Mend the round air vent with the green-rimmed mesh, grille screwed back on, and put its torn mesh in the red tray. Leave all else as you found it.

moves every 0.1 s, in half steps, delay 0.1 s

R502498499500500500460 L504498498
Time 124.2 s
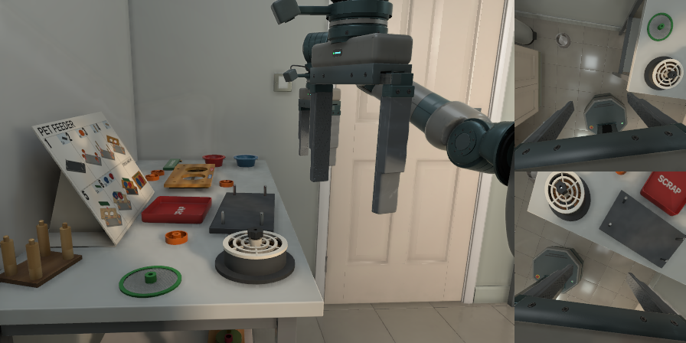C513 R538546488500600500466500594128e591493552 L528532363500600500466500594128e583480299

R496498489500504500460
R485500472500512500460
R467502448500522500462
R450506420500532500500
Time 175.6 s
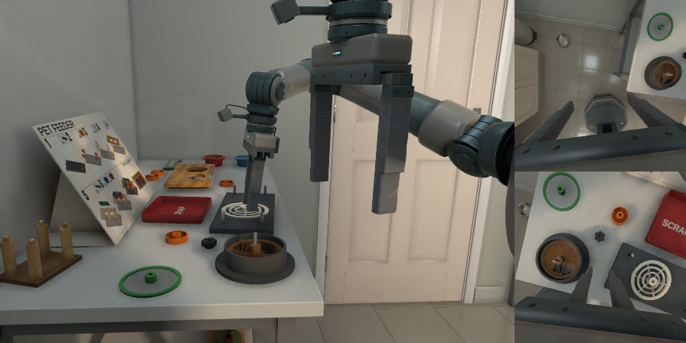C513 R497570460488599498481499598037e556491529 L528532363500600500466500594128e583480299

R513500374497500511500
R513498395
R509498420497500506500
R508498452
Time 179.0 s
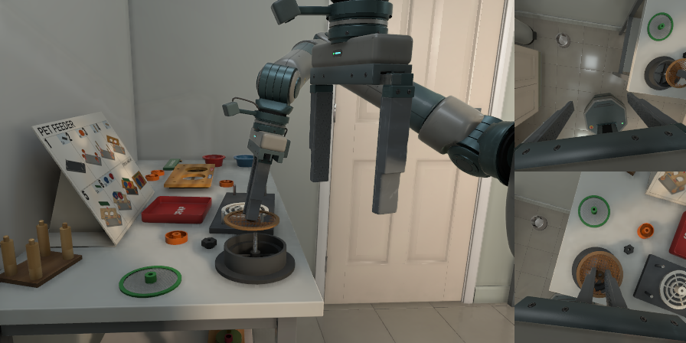C513 R497565437480598496483500599021e548481514 L528532363500600500466500594128e583480299

R425494612500518500500e512538543
R423498613503520501500e509536536
R423498613503520501500e506530528
R421496614503520501500e503526521
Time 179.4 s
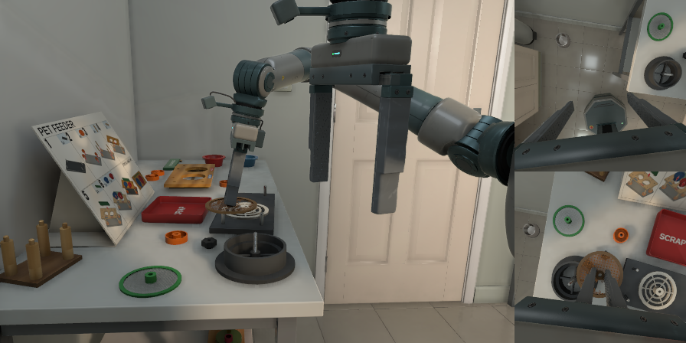C513 R485564455481598497493501600021e551487522 L528532363500600500466500594128e583480299

R421496614501518502500
R422498616501518502500
R422498616501518502500
R424498615501518502500
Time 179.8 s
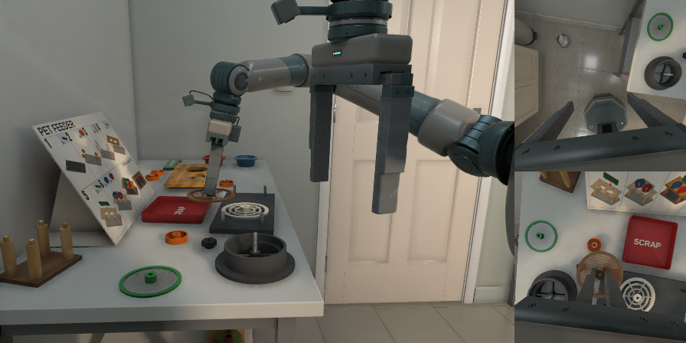C513 R471564474481598500503501600021e552491526 L528532363500600500466500594128e583480299

R423496613502520504500
R423496613504520503500e473520480
R423498613504520503500
R422502611503518501500
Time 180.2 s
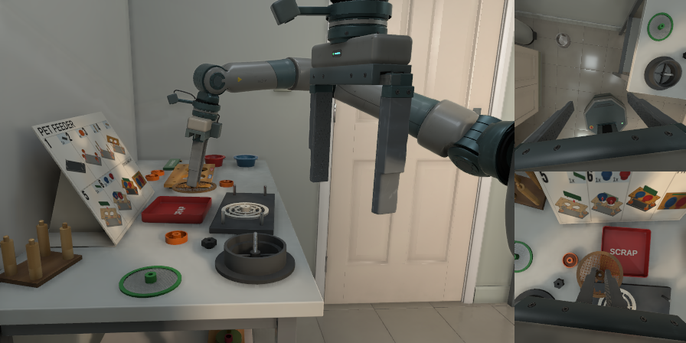C513 R458564493481598502514501599021e550494525 L528532363500600500466500594128e583480299

R431518599501516502500
R446544577501512502500
R465564549502508504500
R483568523
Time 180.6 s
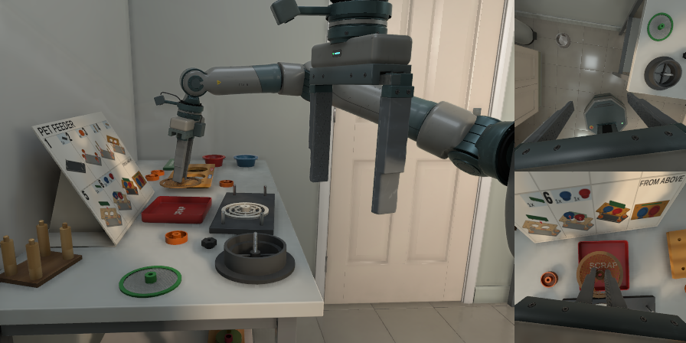C513 R447567510482598504523501597021e544498520 L528532363500600500466500594128e583480299

R495552507501502502500
R501528502
hold
R504500498
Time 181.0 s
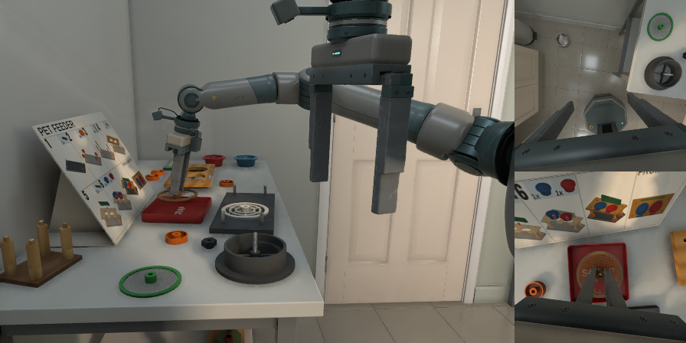C513 R444577513481598505525500597021e542502520 L528532363500600500466500594128e583480299

hold
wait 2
R504514495
R505532493
R505548493
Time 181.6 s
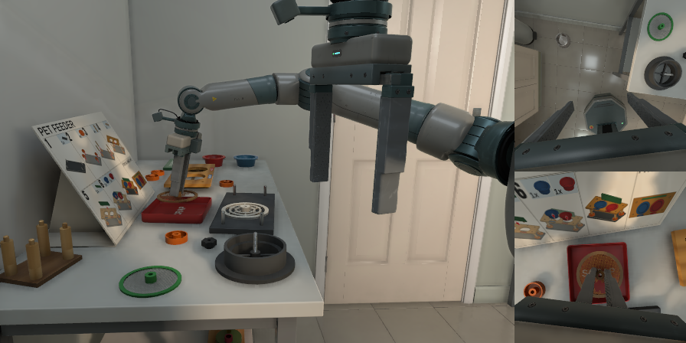C513 R444577513481598505525500597021e542503520 L528532363500600500466500594128e583480299

R504552495
R503544496
R504534498
R504518498e492504490
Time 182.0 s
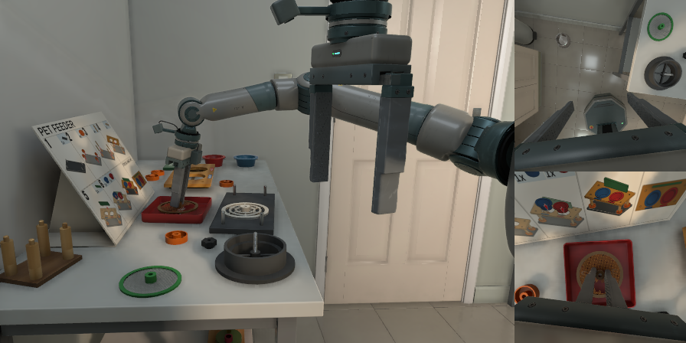C513 R444586512481598505525500597021e541505520 L528532363500600500466500594128e583480299

hold
hold
hold
hold
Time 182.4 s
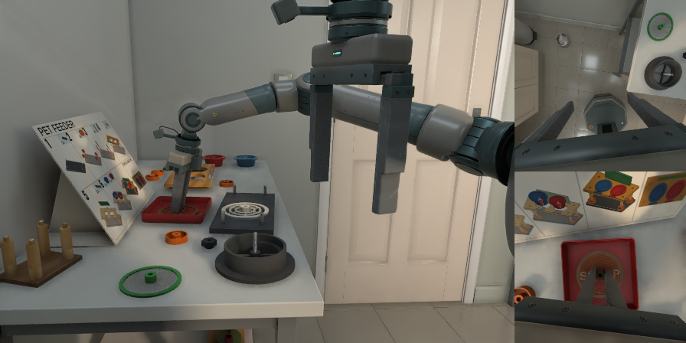C513 R444588512481598505525500597021e541505520 L528532363500600500466500594128e583480299

R502498499500500500516
hold
hold
hold
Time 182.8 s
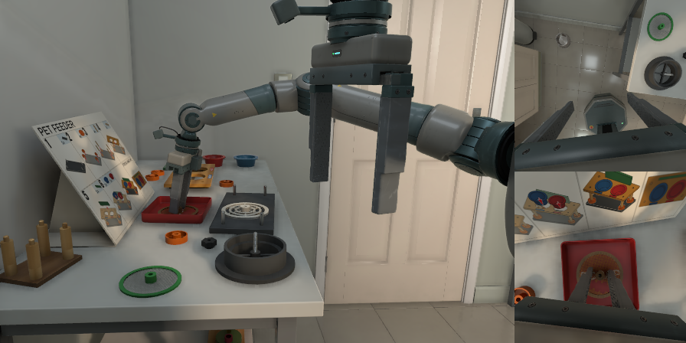C513 R444589512481598504525500597037e541506519 L528532363500600500466500594128e583480299

R504492498
R504476498
R504452498
R503424496
R504404486501498502500
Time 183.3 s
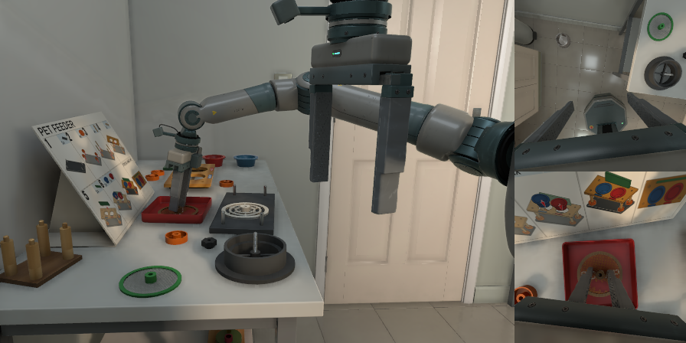C513 R444586512481598504525501597037e541504519 L528532363500600500466500594128e583480299

R506406458502492504500
R509420424502486504500
R508448390501480506500
R510468372501478506500e493474474
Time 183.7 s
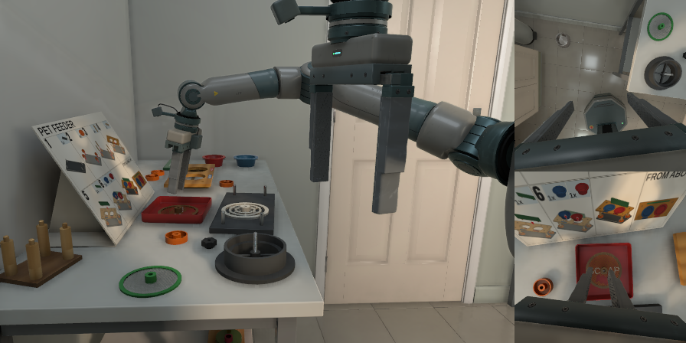C513 R445572507479598504522500598037e543497518 L528532363500600500466500594128e583480299

R511486362502476508500e489480472
R511492357500476509500e484484467
R512494355500474509500
R512496355498474508500
